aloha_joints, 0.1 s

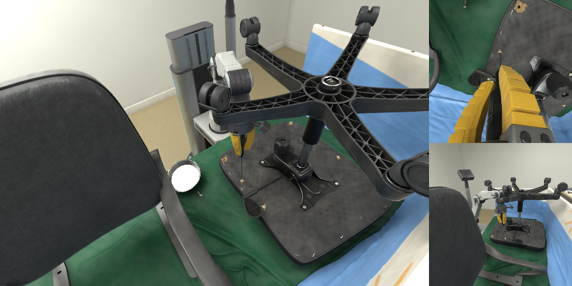R joints 25 24 55 93 121, 472 -192 994, 12 -5 -99, -56 82 -11, 16. Torso joints 262. Camera 837 -494 1549, -59 33 -74, 56 82 -9
[0.436, 0.424, 0.957, 1.631, 2.109, 0.16, 0.262]

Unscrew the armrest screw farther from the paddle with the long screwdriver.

[0.435, 0.421, 0.968, 1.623, 2.108, 0.04, 0.262]
